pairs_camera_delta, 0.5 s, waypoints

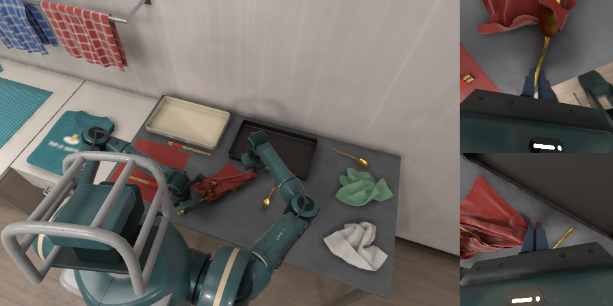R 105 75 1239, 3 56 83, 94 -30 17, 3. L -163 211 1175, 4 55 83, 48 72 -50, 8. Base. Camera 1122, -3 -56 -83

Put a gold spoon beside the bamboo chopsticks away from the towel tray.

R: position x=+4 y=-3 z=+1 rotation rx=+0.3 ry=+0.4 rz=-0.4 grip=-2 | L: position x=-6 y=+3 z=-1 rotation rx=-0.2 ry=-0.2 rz=+0.0 grip=-4 | base forward=-1 left=+0 turn_left=+0.0
